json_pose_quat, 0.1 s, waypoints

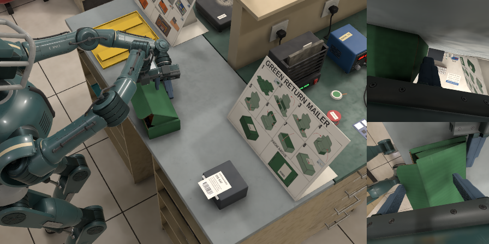R 492 28 986, -4 0 -100, 100 -1 -4, 99. L 600 29 900, -14 -93 -34, 99 -15 0, 0. Base. Camera 247 -1022 2278, 21 54 -82, 93 -38 -1
{"right": {"position": [0.492, 0.028, 0.986], "rotation": [0.015, -0.712, -0.702, 0.015], "gripper": 0.099}, "left": {"position": [0.600, 0.029, 0.900], "rotation": [0.375, 0.621, 0.531, -0.437], "gripper": 0.000}, "base": [0.000, 0.000, 0.000]}

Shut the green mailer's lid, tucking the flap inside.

{"right": {"position": [0.492, 0.028, 0.985], "rotation": [0.013, -0.715, -0.699, 0.014], "gripper": 0.096}, "left": {"rotation": [0.378, 0.618, 0.536, -0.433]}}
